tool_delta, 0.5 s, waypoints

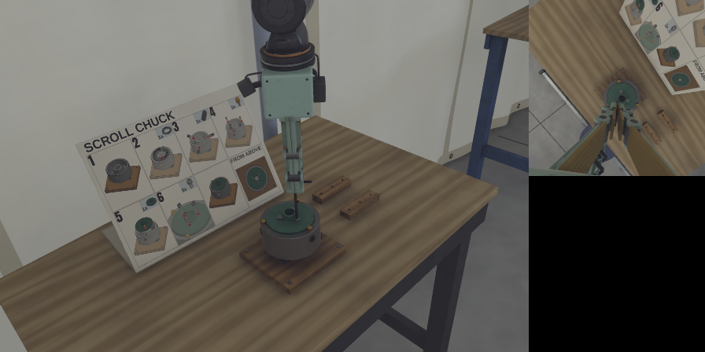R 15 530 767, 0 100 0, 7 0 100, 4. Camera 1597, -5 56 83, 100 8 0

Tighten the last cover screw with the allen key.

R500500494500500484496
